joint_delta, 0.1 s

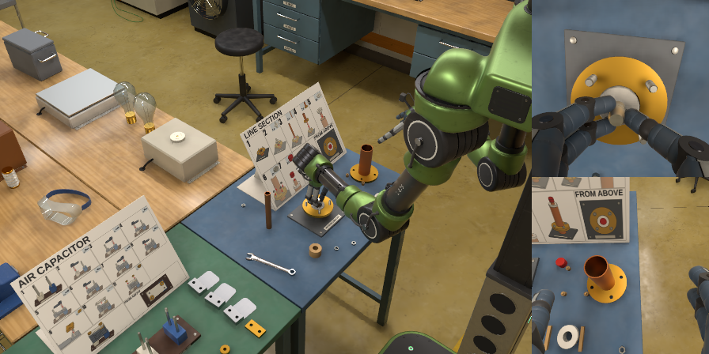R joints 36 -10 117 56 -102 49, 470 -320 1088, 64 6 -77, 9 -100 0, 126, tips 0 -75 146, 12 74 147, -12 74 147. L joints -18 14 76 38 -78 104, 530 7 952, 1 2 -100, 0 -100 -2, 6, tips 0 11 143, 12 -13 145, -12 -11 145. Torso joints 830. Base. Camera -233 1057 2200, 52 -54 -66, -74 -67 -4

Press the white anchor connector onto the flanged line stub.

Rt500500500i500500500m500500500 L500500500500499500501t500501501i500501501m500499501 B500500500
